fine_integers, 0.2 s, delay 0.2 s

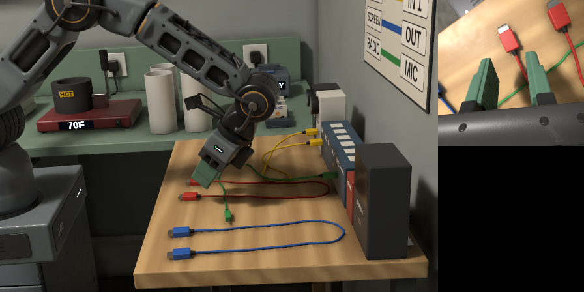R 472 -51 57, -51 26 -82, 44 90 1, 34. Camera 486 -998 442, 1 94 -33, 100 -4 -7
47233,-5057,5742,-5704,-24758,-1883,3357

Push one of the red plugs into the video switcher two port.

44673,-3680,2913,-5724,-24761,-1877,3357
